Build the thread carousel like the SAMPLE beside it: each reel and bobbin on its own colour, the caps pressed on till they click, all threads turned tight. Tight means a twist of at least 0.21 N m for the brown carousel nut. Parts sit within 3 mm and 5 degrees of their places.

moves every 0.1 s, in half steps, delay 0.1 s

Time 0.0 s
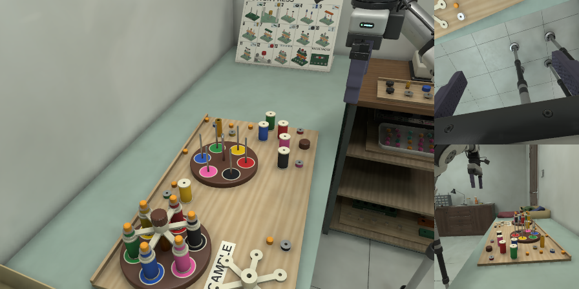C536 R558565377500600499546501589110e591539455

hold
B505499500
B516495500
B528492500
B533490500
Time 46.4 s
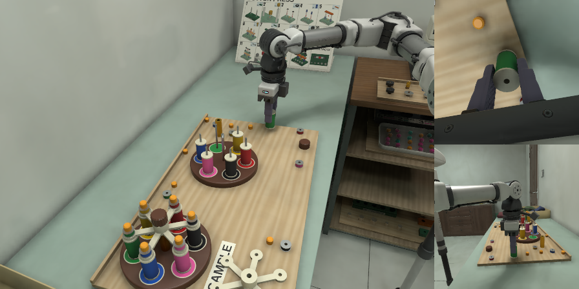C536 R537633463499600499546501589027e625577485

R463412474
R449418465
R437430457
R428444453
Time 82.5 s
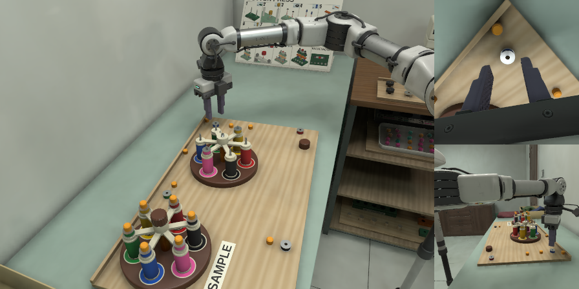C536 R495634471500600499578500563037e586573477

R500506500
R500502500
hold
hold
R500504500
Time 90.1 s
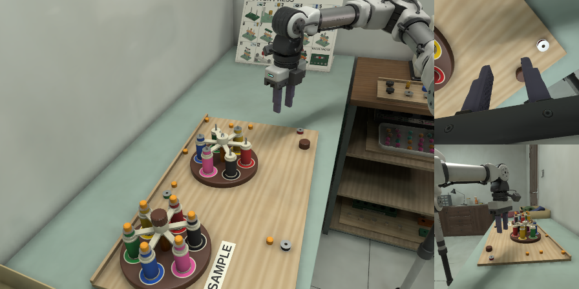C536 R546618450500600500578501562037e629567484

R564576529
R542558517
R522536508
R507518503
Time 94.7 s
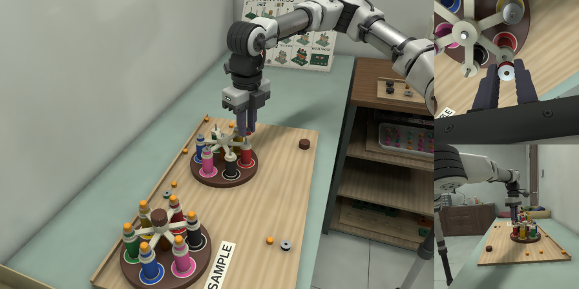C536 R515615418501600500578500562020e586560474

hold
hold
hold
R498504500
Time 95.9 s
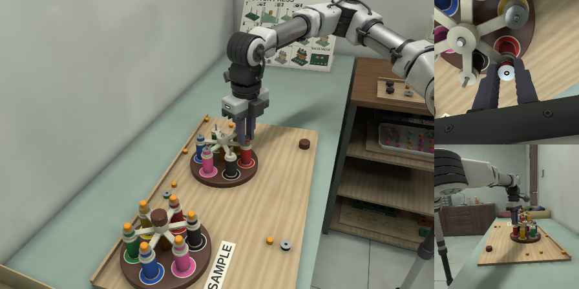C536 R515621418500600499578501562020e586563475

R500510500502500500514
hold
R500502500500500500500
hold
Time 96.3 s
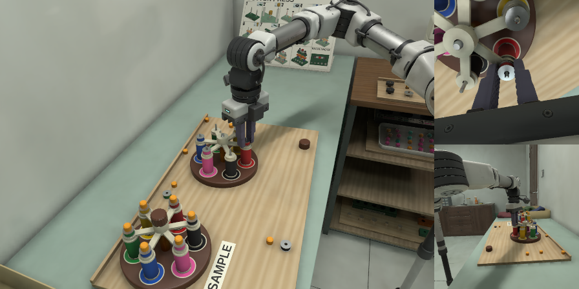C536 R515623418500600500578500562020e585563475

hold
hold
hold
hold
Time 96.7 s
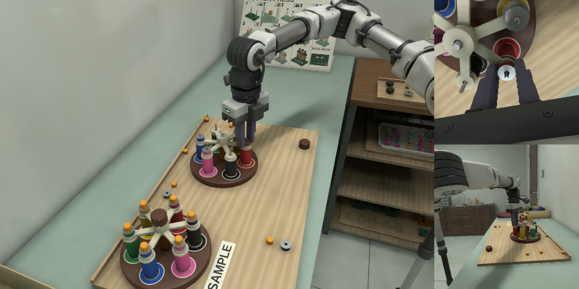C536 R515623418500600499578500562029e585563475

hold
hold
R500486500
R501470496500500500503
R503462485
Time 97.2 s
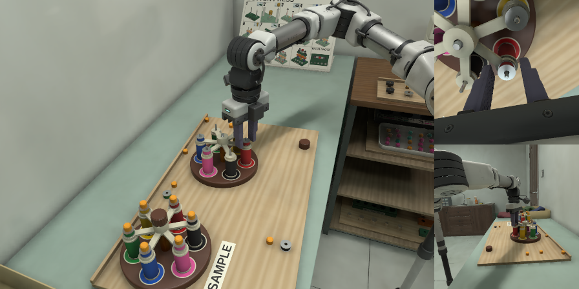C536 R515622418500600499578500562034e585563475

R508468468
R515482438
R520494411
R523500398
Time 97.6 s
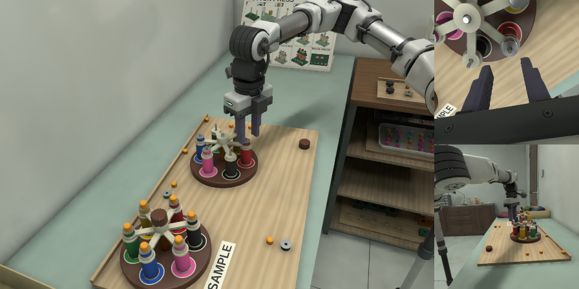C536 R517616411500600499578500562037e583559473

R525500394
R525500394
R525502394
R525506394
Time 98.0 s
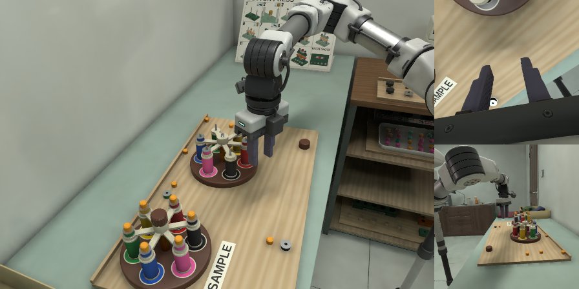C536 R522615389500600500578500562037e571556465

R523514396
R520534403
R520554413
R518570423
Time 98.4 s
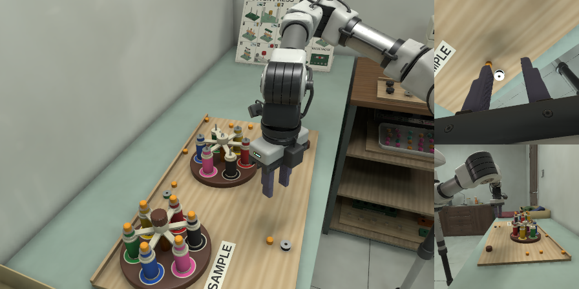C536 R527619367500600500578500562037e558554452

R514574434
R510558457
R505534481
R501516494
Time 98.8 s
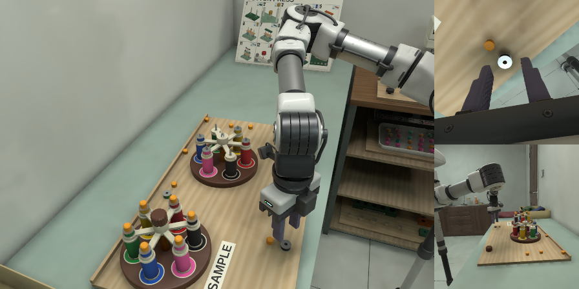C536 R530633353500600500578500562037e548560441

R500506498
hold
hold
R500504500
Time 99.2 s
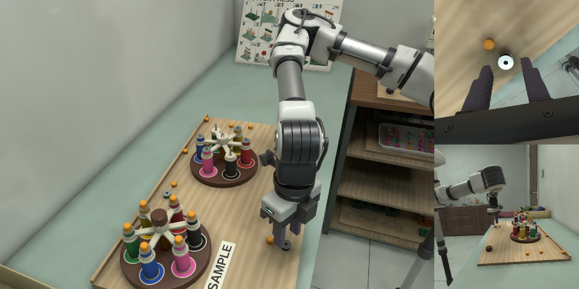C536 R530635352500600499578500562037e547561440

R500512500
R498524498
R498532498
R500528498
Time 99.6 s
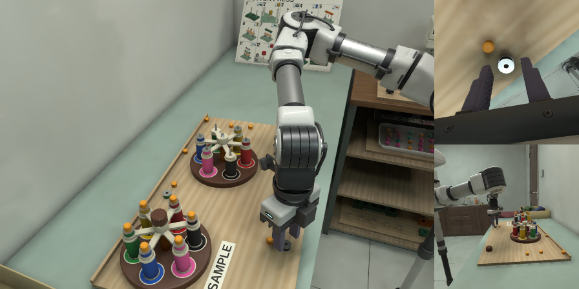C536 R530639352500600499578500562037e547562440

R500518500
hold
R500502500
R500500500500502500463
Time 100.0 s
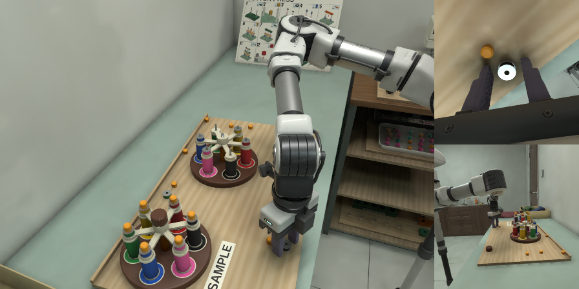C536 R530642352500600499578500562037e546564440

hold
hold
hold
hold
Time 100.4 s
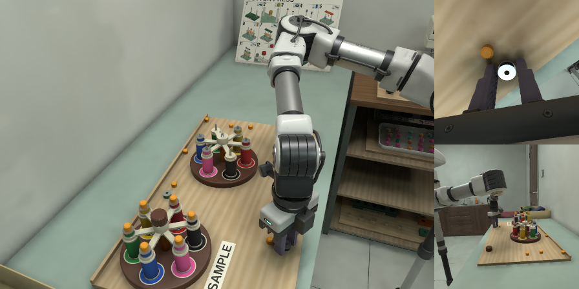C536 R530642352500600499579500562021e546564440

hold
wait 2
R500488500
R500470502
R496440509
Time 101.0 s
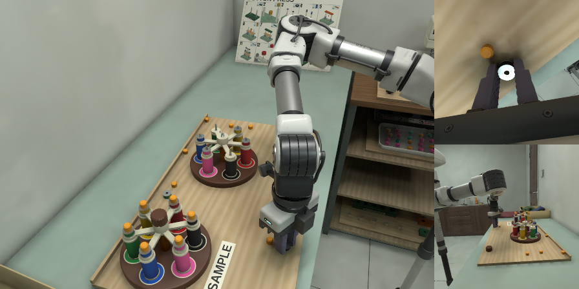C536 R530641352500600499579500562020e546564440

R492418520500498500500
R483412540
R476420555500500500500
R468432567
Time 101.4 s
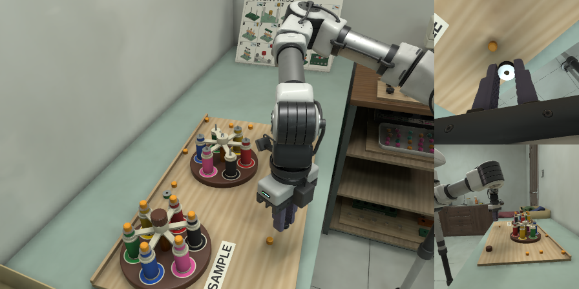C536 R528626357500600499578500562020e551557444

R465444576
R463466584
R458486591
R457498594
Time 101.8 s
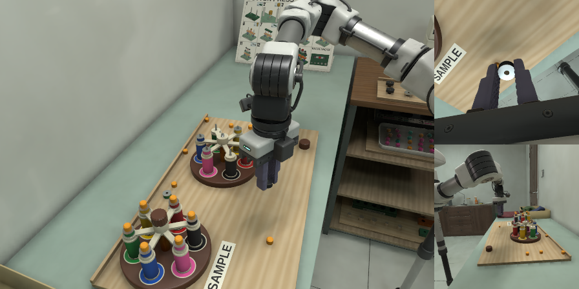C536 R521614372500600499578501562020e561553454

R457500594
R457500594
R456500592
R462502580
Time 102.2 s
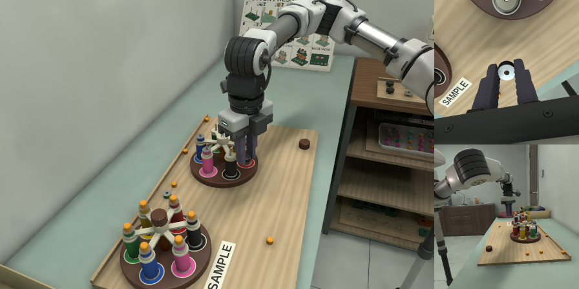C536 R511614392500600499578501562020e569556463

R469504565
R481506540
R491506518
R497504505
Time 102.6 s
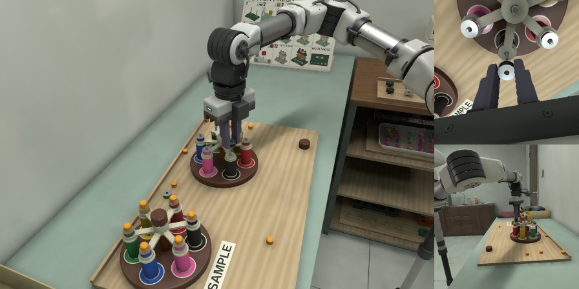C536 R505615406500600499578501562020e573559467

hold
R500502500
hold
hold
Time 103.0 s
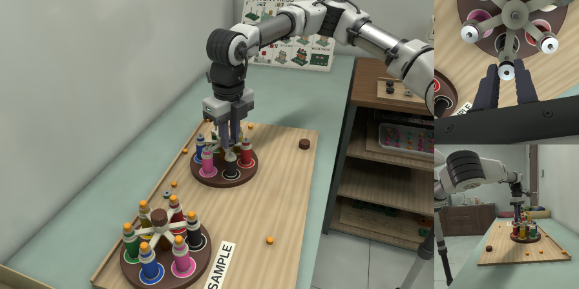C536 R505615407500600499578501562020e573559467

hold
R500502500
R500504500
R500512500
R500518502
R500520502
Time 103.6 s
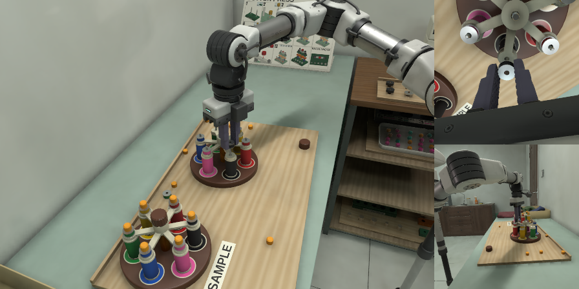C536 R505617407500600499578501562020e573560467

R500518500
R500518500
R500518500
R500516500
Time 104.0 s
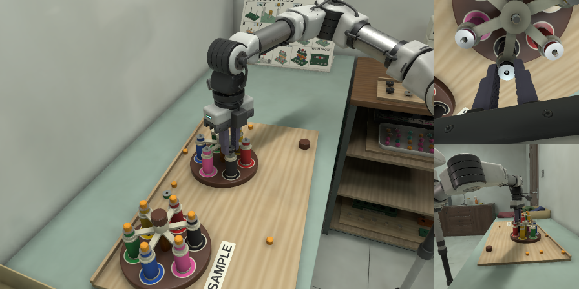C536 R505621407500600499578500562020e572561467

R500510500500500500514
hold
R500502500
hold
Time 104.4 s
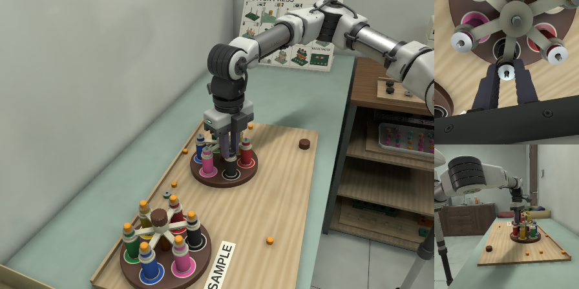C536 R505623407500600499578500562020e572563467

hold
hold
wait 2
R500484500
R498468498500500500503
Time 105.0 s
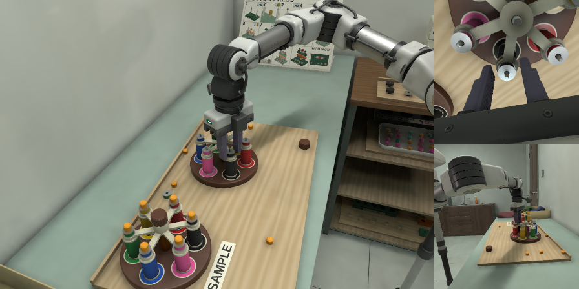C536 R505623407500600499578500562034e572563467

R487454494500502500500
R471454489500504500500
R441468481500506500500
R417490471500508500500
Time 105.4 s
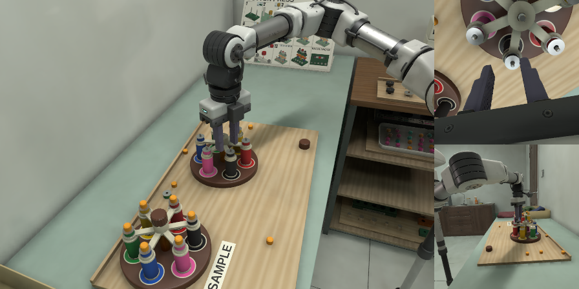C536 R502615406500600499579500561034e570559465

R404510467500508500500
R402526468500508500500
R409546468500508502500
R418562473500508502500
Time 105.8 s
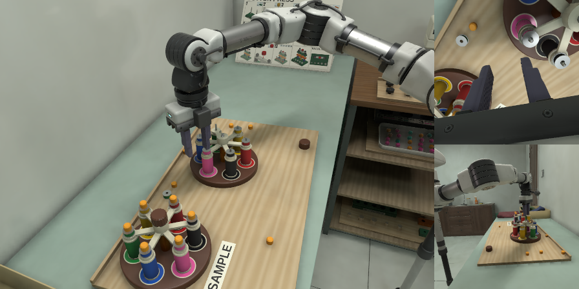C536 R483616399501600499583500556037e556561453

R426574475498506502500
R435576480498506502500
R457560488500506502500
R478536494
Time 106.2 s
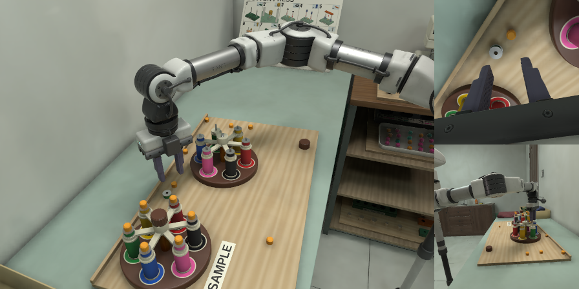C536 R468630394501600499585500552037e546569441

R494516499
R498508498
hold
hold
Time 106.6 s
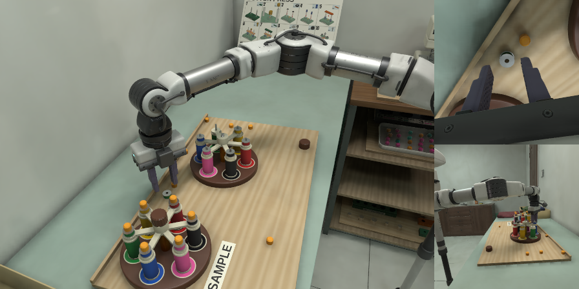C536 R465635393500600499586500551037e544572438

hold
R500500502500500500496
hold
hold
hold
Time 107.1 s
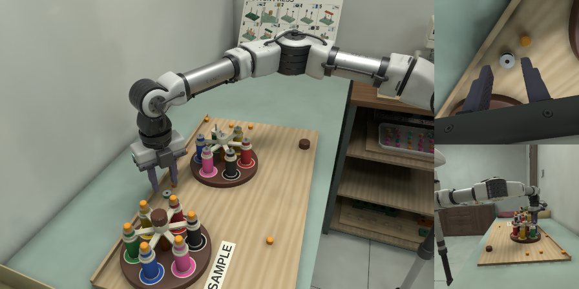C536 R465635393500600499586500551033e544572438

R502506498
R502514498
R502522498
R502526500
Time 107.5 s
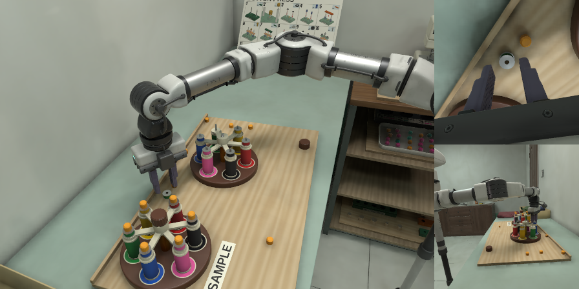C536 R465637393500600499586500551033e544573438

R502524500
R500518500
R500512500
R500508500
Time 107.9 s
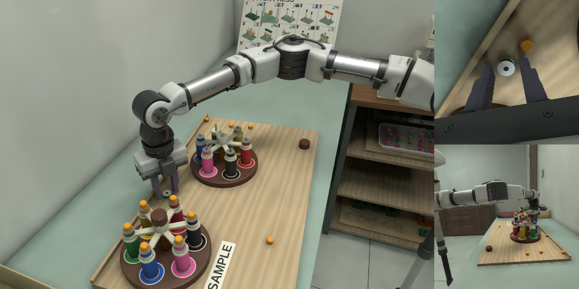C536 R466642393500600499586500551033e544575439

hold
hold
R500500500500500500467
hold
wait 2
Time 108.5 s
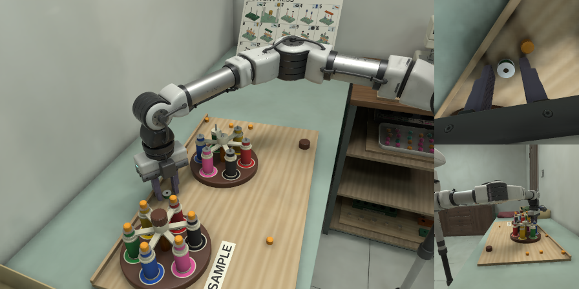C536 R466642393500600499586500551033e544575439

hold
hold
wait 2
R500484500
R500466502
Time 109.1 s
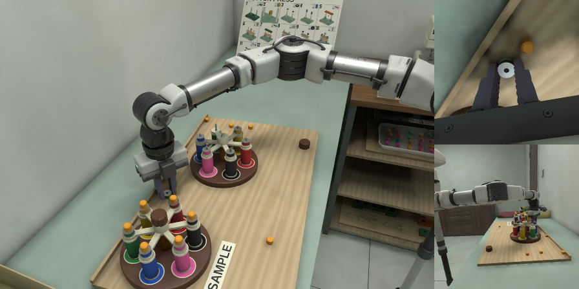C536 R466642393500600499586500551020e544575439

R508436509
R518416519
R530410539
R540418551500500498500
